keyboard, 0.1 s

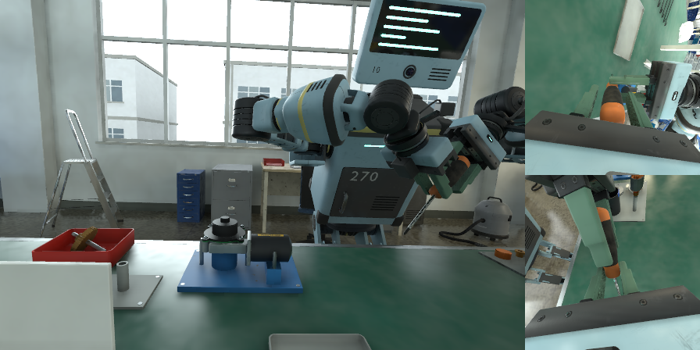R 348 92 514, 66 71 25, 36 0 -93, 25. L 378 68 524, -64 71 -30, -73 -68 -7, 50. Base. Camera 318, 1 15 99, 100 -4 0

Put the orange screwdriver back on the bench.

R> x25 B 0 8 -0.1
